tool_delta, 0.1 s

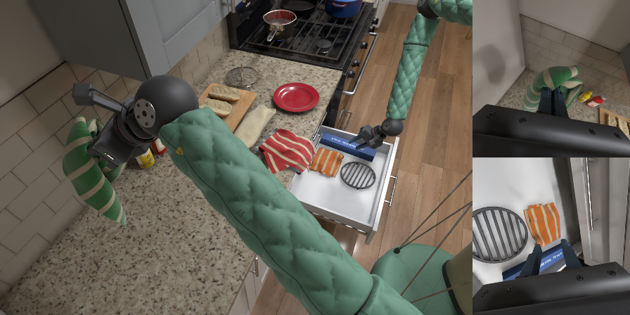R 493 1163 1020, -55 80 26, -70 -61 39, 38. L -287 385 365, -81 55 20, 24 0 97, 4. Base. Camera 1366, -6 76 64, 100 8 0

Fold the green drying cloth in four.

R517530465496505503500 L498504495499496501497 B500500500
